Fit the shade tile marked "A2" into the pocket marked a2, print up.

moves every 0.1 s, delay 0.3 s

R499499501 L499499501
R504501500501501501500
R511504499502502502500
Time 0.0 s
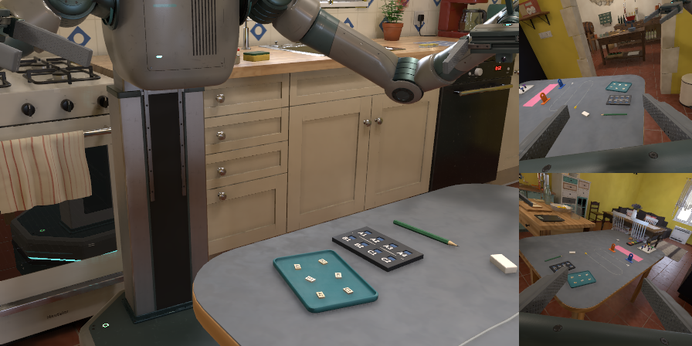C518 R438517419591530470472491405128e329552483 L603531499444529423421507561128e599554611

R524510497504504503500 L500499501
R537517495506507505500
R548523493509509506500e532498468
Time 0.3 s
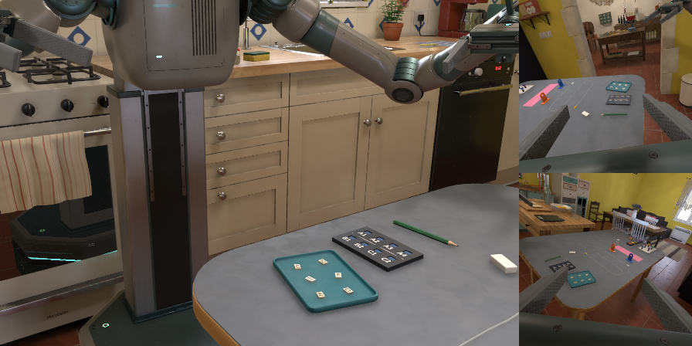C518 R439518419590530470471492405128e330551483 L603531499444529423421507561128e599554611

R556528492510511508490e547504461
R561531492511512508500
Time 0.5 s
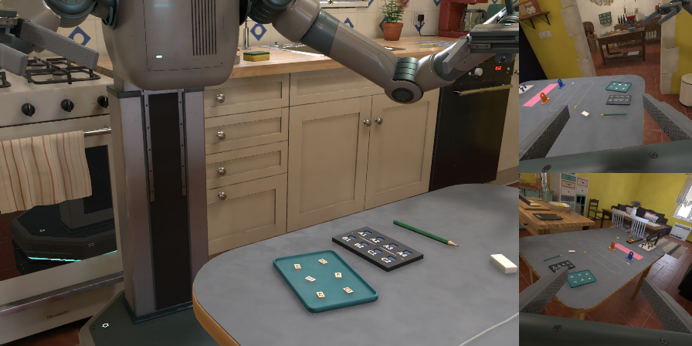C518 R443519418589533469469493405128e331550480 L603531499444529423421507561128e599554611

R563532491511513509473
R563533491511514508500
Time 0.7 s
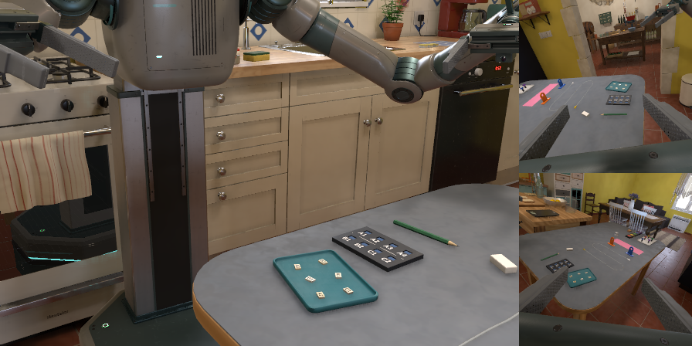C518 R451524417586538466465497406128e337550474 L603531499444529423421507561128e599554611

R563534491510515508461
R562536491510516508500
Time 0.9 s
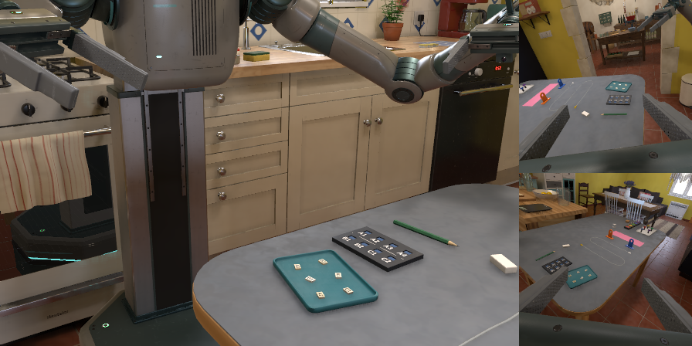C518 R458527416583542464460500408128e342551470 L603531499444529423421507561128e599554611

R561537491510516509476
R559539491510517509500
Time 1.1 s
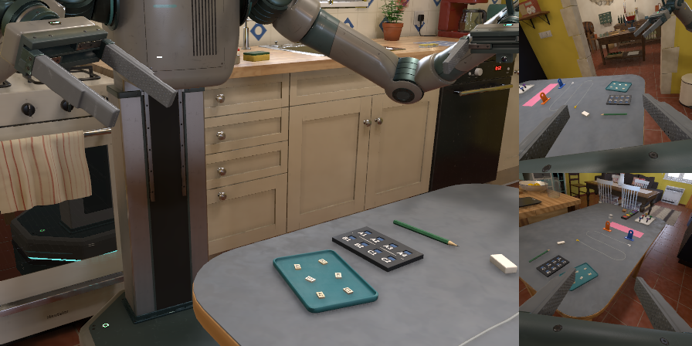C518 R470534413577550460452504412086e359554462 L603531499443529423421507561128e599554611

R558541491510518509478
R556543491510519509500
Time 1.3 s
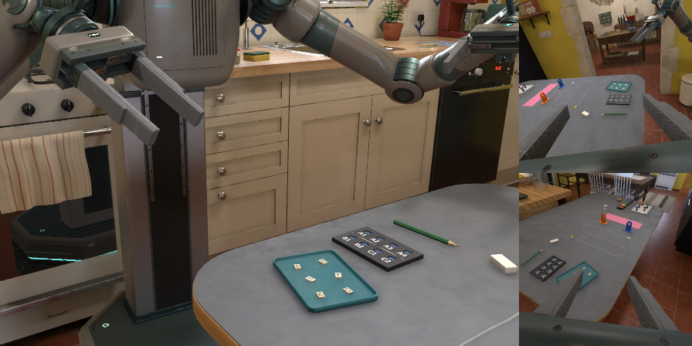C518 R480540412571555457444507417062e372557458 L604531499444529423421507561128e599554611

R555544490510520509491
R551546490510521509500
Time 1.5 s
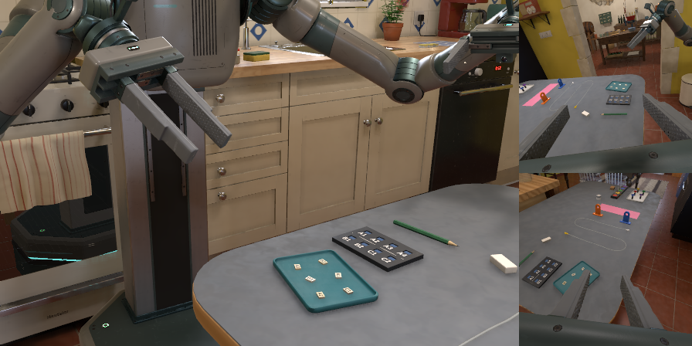C518 R490547410564561454437509423038e385558456 L604531499444529423421507561128e599554611

R547547491509522509500e568490499
R541547491508522509500e557480495
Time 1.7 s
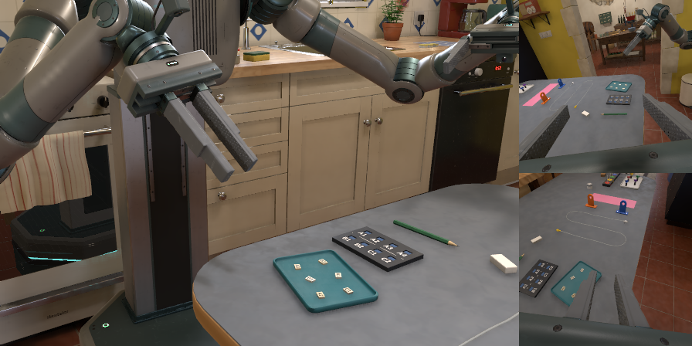C518 R499554408556567452429510430022e398559455 L604531499444529423421507561128e599554611

R534546491507523509500e550472492
R525543491506523509500e545471493
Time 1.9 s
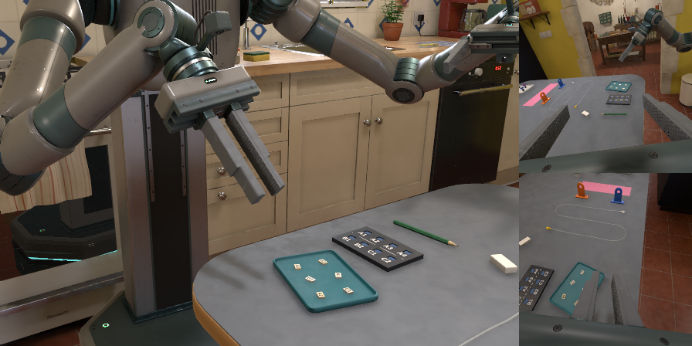C518 R508561406547573450421510439022e410559456 L604531499444529423421507561128e599554611

R517540492506522508500e541471494
R510534493504519507500e534475496
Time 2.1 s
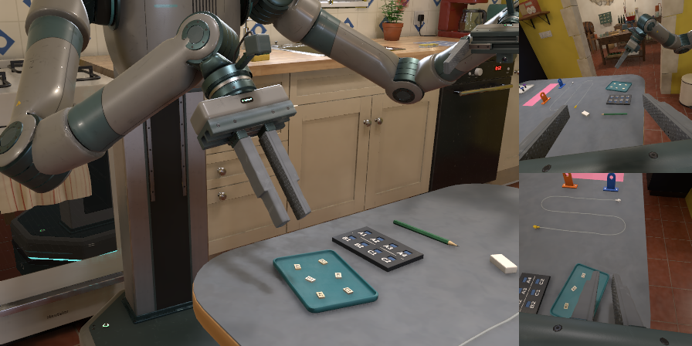C518 R515569405537577448414508450022e417555454 L604531499444529423421507561128e599554611

R504526495503515505500e527481498
R500516497502510504500e518488500
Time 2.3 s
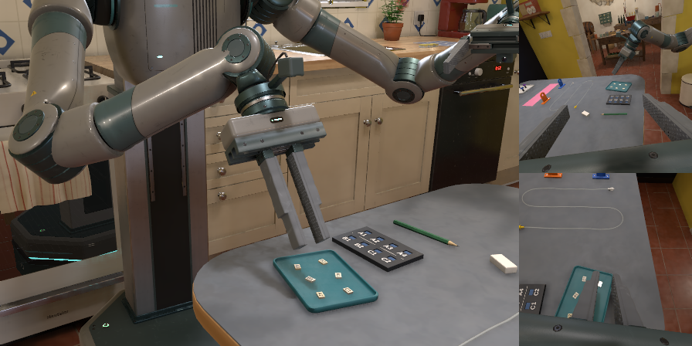C518 R519576403526581447408505461022e424550453 L604531499444529423421507561128e599554612

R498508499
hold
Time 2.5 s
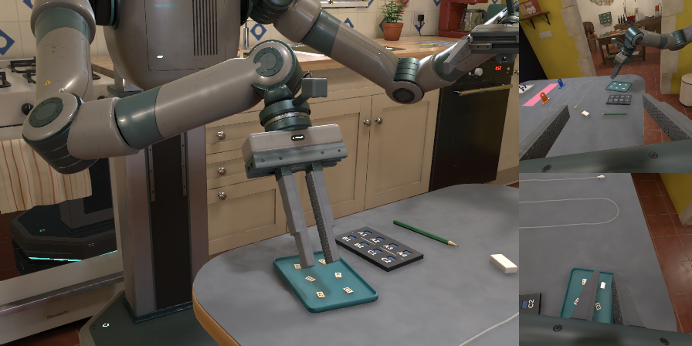C518 R521582402517583447404502472022e429547453 L604531499444529423421507561128e599554612

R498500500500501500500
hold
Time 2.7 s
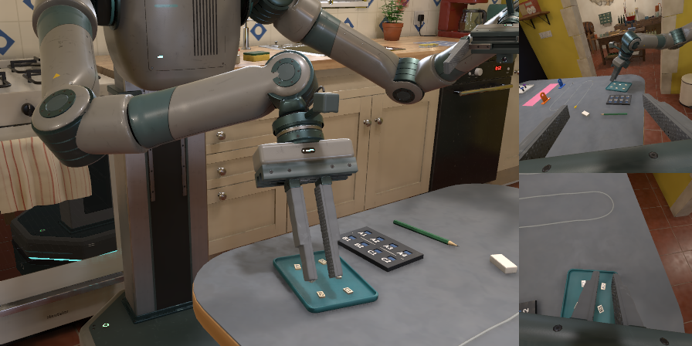C518 R521584401513584447403500477022e431545453 L604531499443529423421507561128e599554612

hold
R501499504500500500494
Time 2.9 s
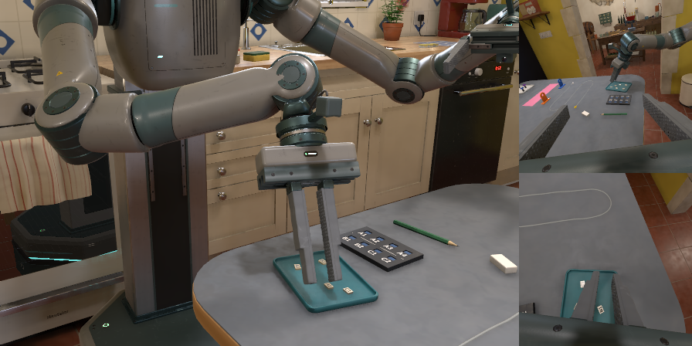C518 R521585401512584447402500478022e431545453 L604531499443529423421507561128e599554612

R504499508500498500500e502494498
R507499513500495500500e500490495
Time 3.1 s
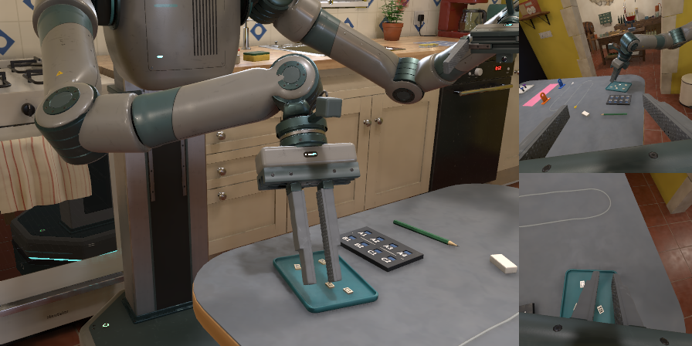C518 R521585401512584447402500478022e431545453 L604531499443529423421507561128e599554612

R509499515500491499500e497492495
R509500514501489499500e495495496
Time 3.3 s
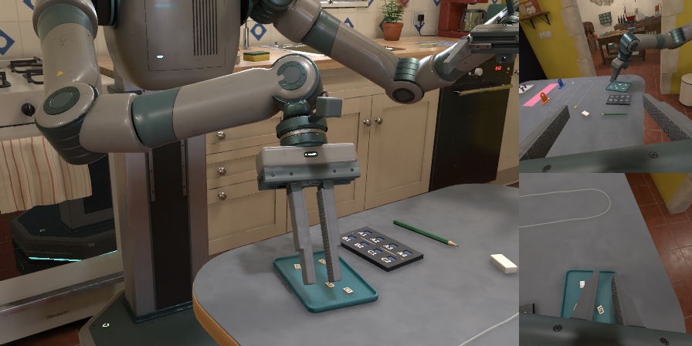C518 R521585402511584447402500478016e431545453 L604531499443529423421507561128e599554612

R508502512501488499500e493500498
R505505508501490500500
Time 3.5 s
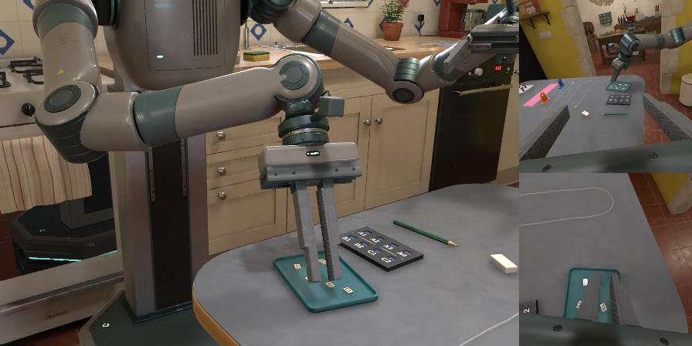C518 R523585404513584447403499476016e430543452 L604531499443529423421507561128e599554611

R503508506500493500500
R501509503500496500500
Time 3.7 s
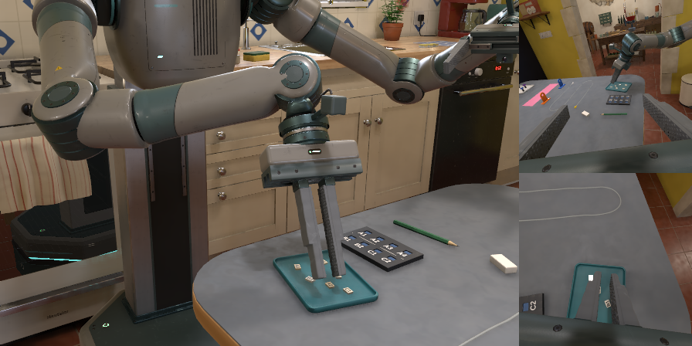C518 R524585406517584448405500470016e429543451 L604531499443529423421507561128e599554611

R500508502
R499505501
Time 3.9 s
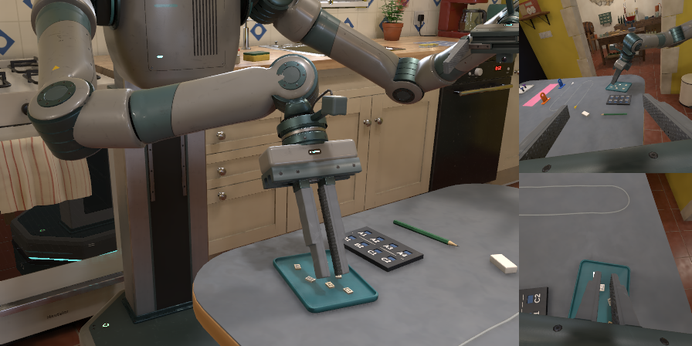C518 R525586407519584449407500464016e428543451 L604531499443529423421507561128e599554611

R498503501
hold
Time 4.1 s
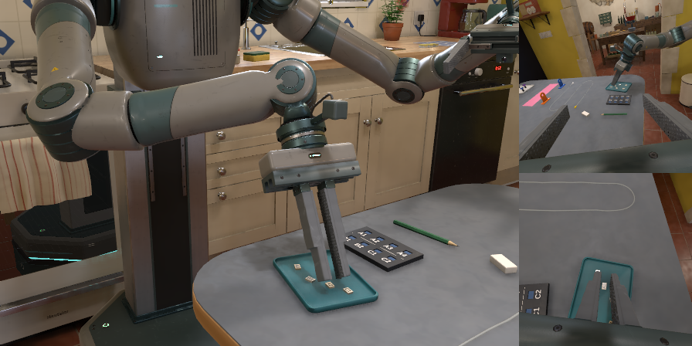C518 R526588408520584450407500462016e428544451 L604531499443529423421507561128e599554611

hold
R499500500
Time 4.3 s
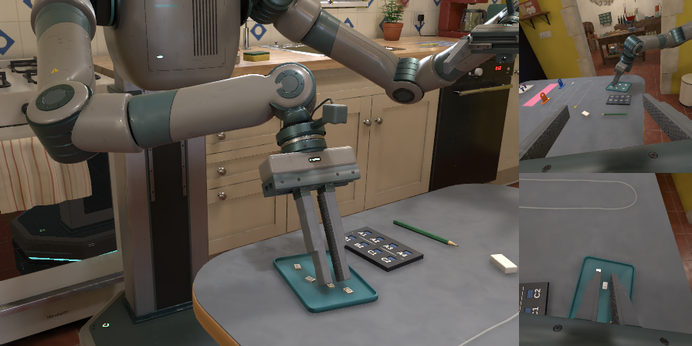C518 R526589408521584450408500462016e428545451 L604531499443529423421507561128e599554611

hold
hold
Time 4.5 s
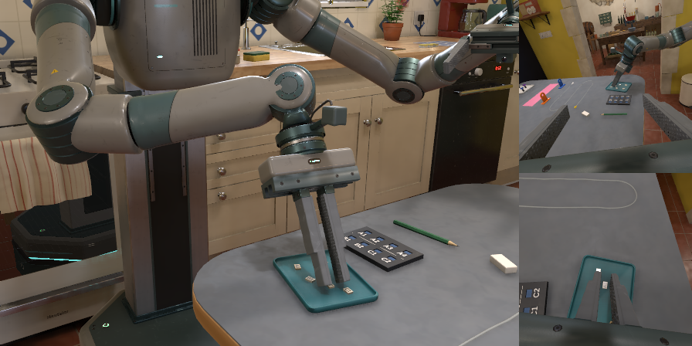C518 R526589408521584450408500462016e428545451 L604531499443529423421507561128e599554611

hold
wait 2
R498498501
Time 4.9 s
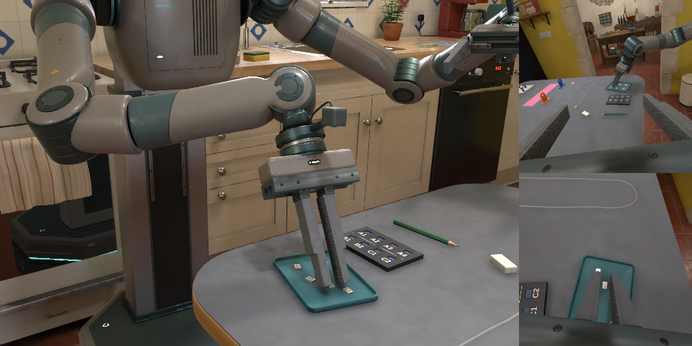C518 R526589408521584450408500462016e428545451 L604531499443529423421507561128e599554611

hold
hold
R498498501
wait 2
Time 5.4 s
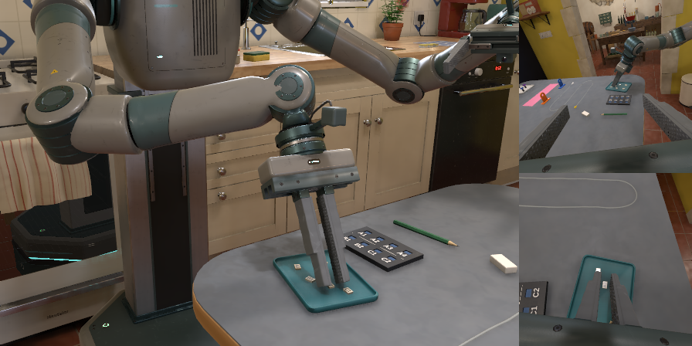C518 R525589408521584450408500462016e428545451 L604531499443529423421507561128e599554612

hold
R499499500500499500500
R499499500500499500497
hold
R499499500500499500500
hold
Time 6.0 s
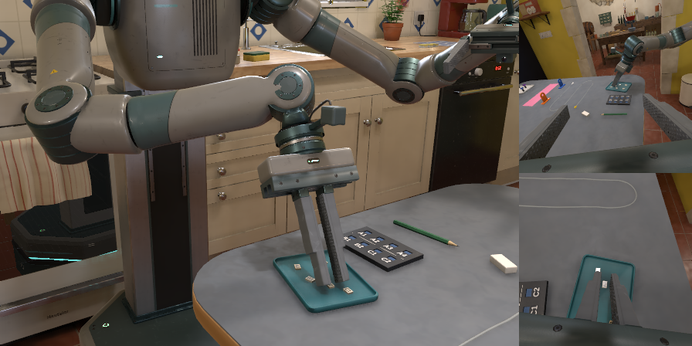C518 R525589408521584450408500462016e427545451 L604531499443529423421507561128e599554611

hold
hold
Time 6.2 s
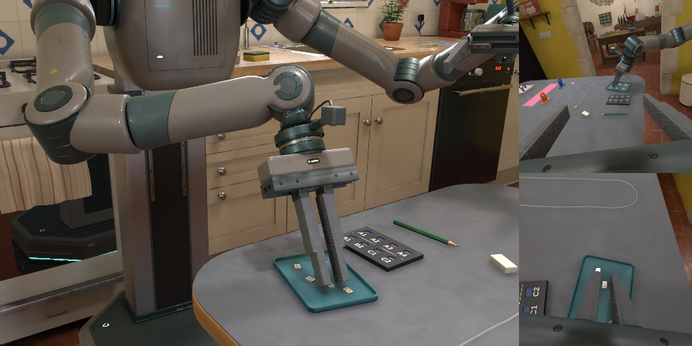C518 R525589408521584450408500461016e427545451 L604531499443529423421507561128e599554611

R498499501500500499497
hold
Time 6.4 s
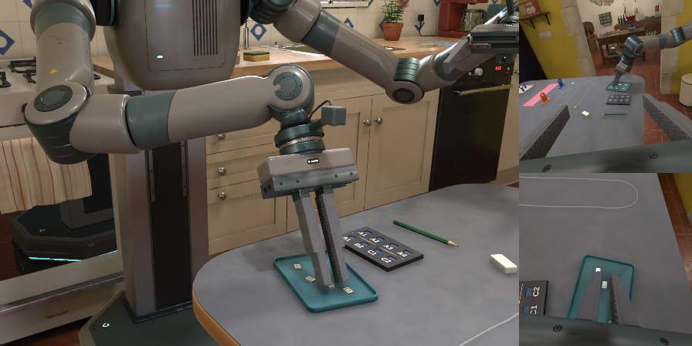C518 R525589408521584450408500461013e427545451 L604531499443529423421507561128e599554611

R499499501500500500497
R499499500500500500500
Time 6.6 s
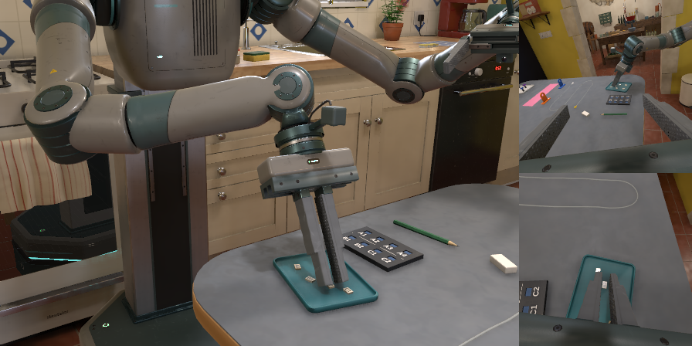C518 R525589408521584450408500461010e427545451 L604531499443529423421507561128e599554611

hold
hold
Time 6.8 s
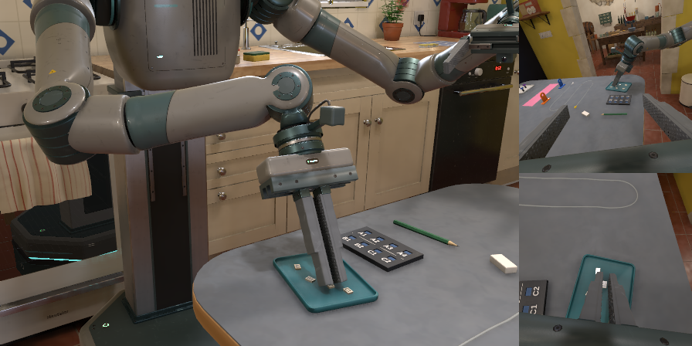C518 R525589408522584450408500461007e427545451 L604531499443529423421507561128e599554611

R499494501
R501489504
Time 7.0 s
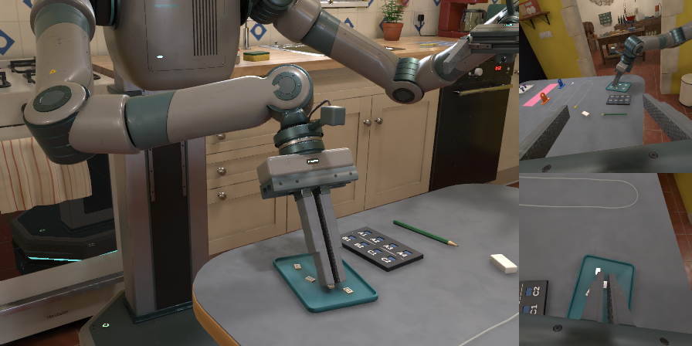C518 R525589408521584450408500461007e427545451 L604531499443529423421507561128e599554611

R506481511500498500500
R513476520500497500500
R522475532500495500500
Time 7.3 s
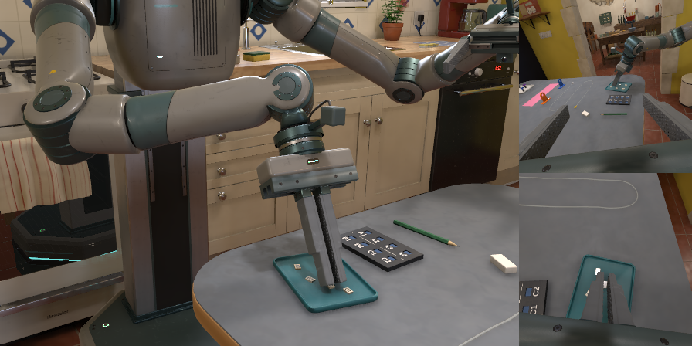C518 R525588408521584450408500461007e427544451 L604531499443529423421507561128e599554611

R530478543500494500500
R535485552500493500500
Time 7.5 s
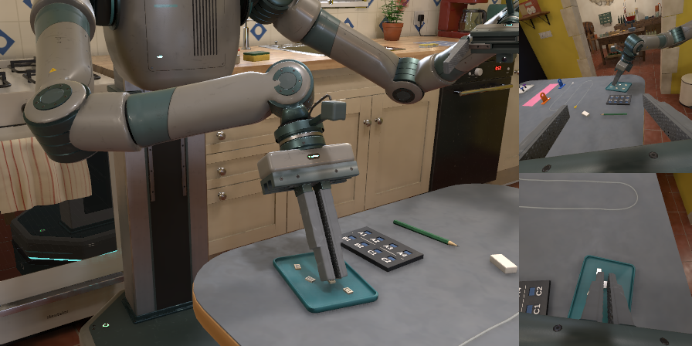C518 R526587409522584450408500460007e428544451 L604531499443529423421507561128e599554611

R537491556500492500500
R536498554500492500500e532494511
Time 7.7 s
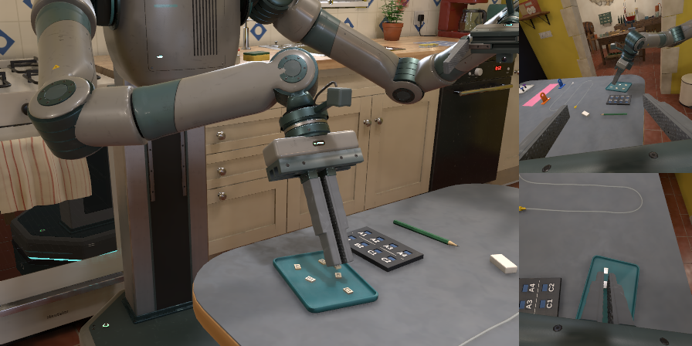C518 R530582414523584451410500457007e432542451 L604531499443529423421507561128e599554612

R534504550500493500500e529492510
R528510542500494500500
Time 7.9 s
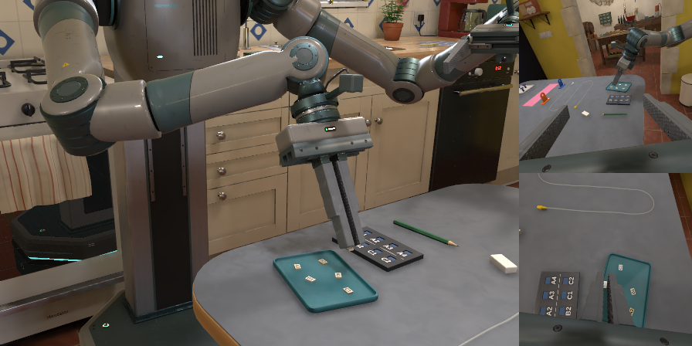C518 R536579423525584452411500454007e437542453 L604531500443529423421507561128e599554612

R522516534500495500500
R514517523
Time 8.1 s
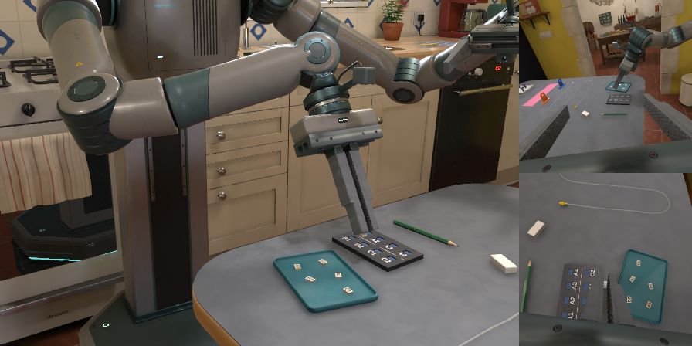C518 R542579431527584453413500450007e442540455 L604531500443529423421507561128e599554611

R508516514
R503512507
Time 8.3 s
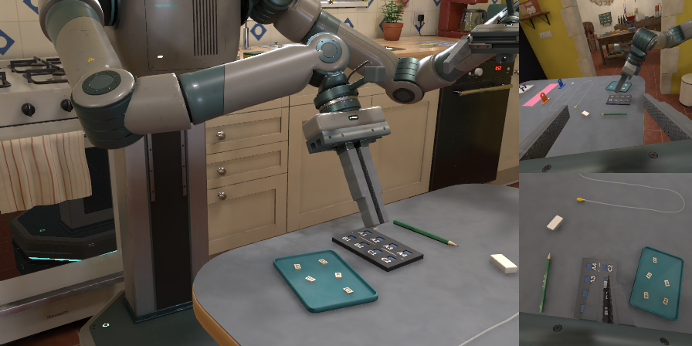C518 R547581438528584454415500447007e446540456 L604531499443529423421507561128e599554611

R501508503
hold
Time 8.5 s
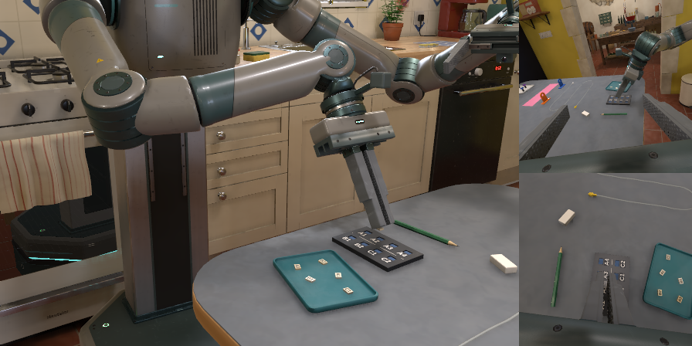C518 R550584442529584454416500446007e447542458 L604531499443529423421507561128e599554611

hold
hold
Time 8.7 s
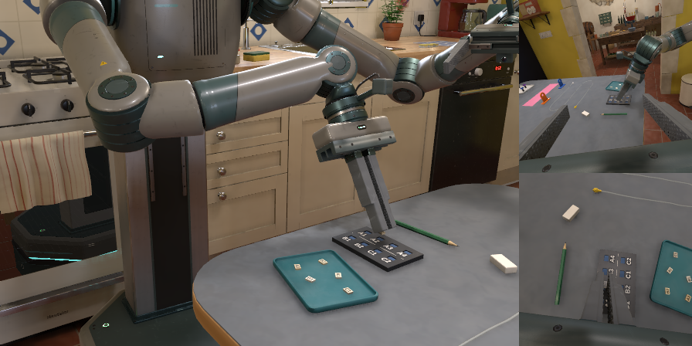C518 R550586443529584454416500446007e447543459 L604531499443529423421507561128e599554611

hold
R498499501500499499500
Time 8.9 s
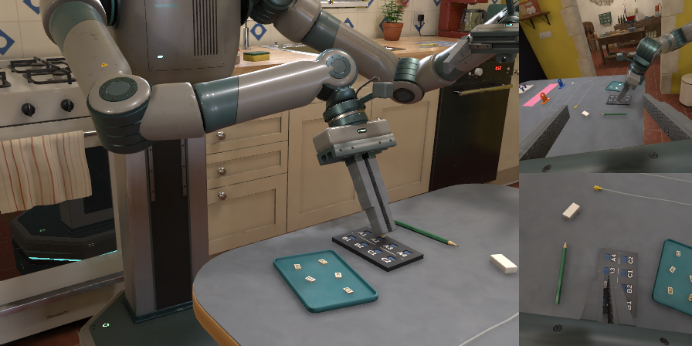C518 R550587443529584454416500446007e447543459 L604531499443529423421507561128e599554611

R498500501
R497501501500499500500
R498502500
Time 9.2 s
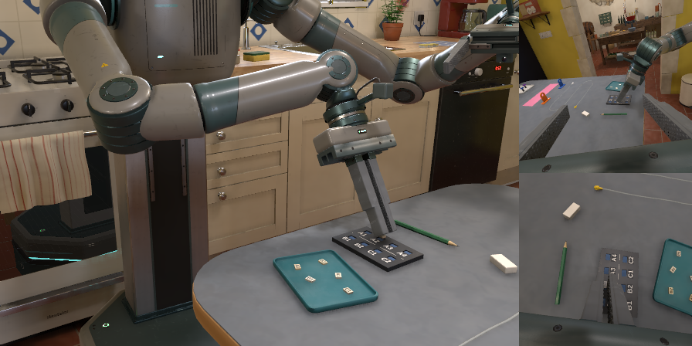C518 R550587443530584454416500445007e447543459 L604531500443529423421507561128e599554611

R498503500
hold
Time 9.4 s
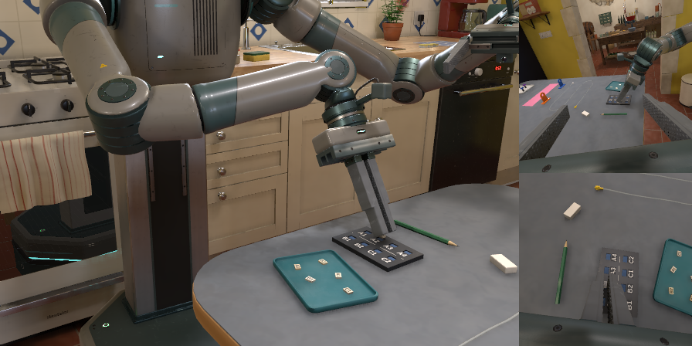C518 R550587443530584455417500445007e447543458 L604531499443529423421507561128e599554611

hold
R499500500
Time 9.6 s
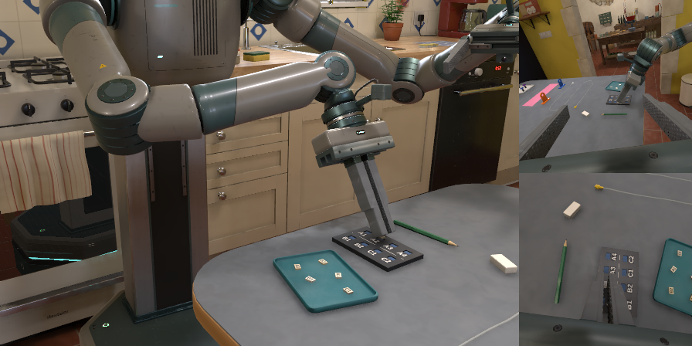C518 R550588443530584455417500445007e447543459 L604531499443529423421507561128e599554611

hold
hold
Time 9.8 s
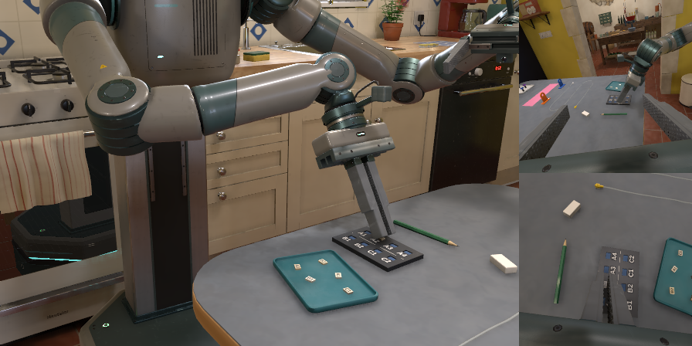C518 R550588443530584455417500445007e447544459 L604531499443529423421507561128e599554611

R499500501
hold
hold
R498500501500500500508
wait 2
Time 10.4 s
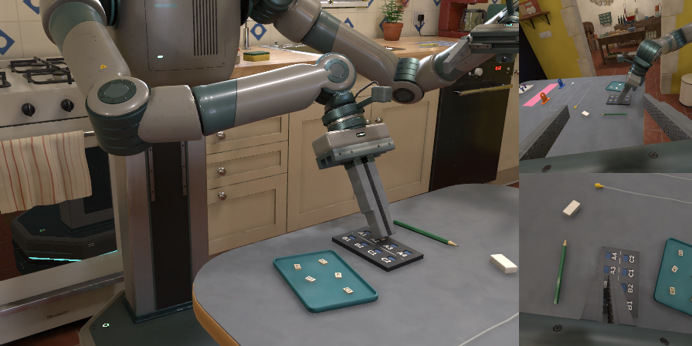C518 R550588443530584455417500445007e447544459 L604531500443529423421507561128e599554611

R499500500
R499498500
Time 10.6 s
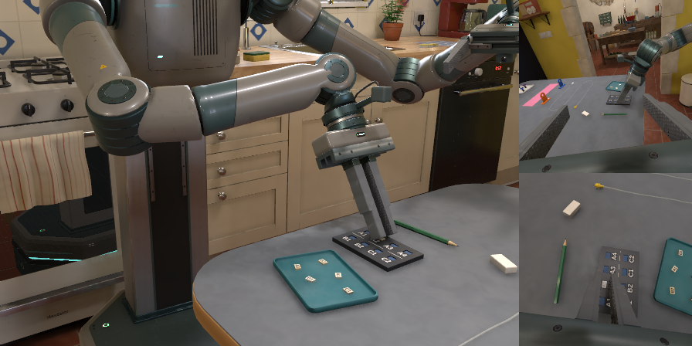C518 R550588443530584455417500445015e447544459 L604531499443529423421507561128e599554611

R499494500
R498486501500500500507
R498476502
R496466504500500499529
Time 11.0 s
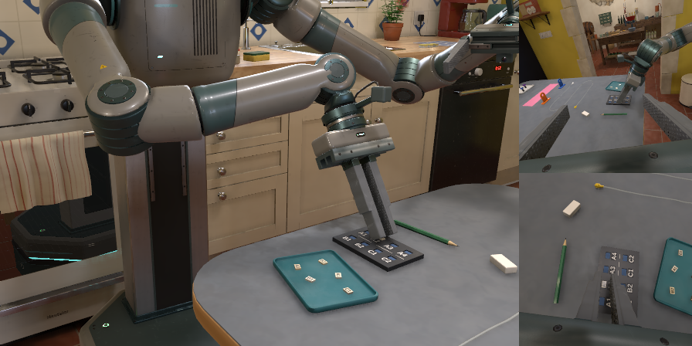C518 R550588443530584455417500445015e447544459 L604531499443529423421507561128e599554611

R495456506
R493451508500500500510e504470490
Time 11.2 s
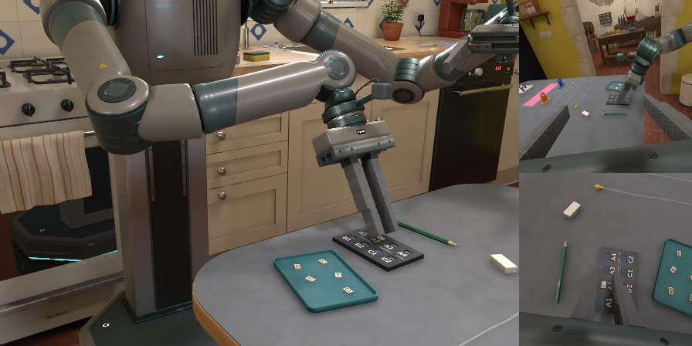C518 R550585443530584455417500445022e447542458 L604531499443529423421507561128e599554611

R492450510e504465489
R493457510e504463489
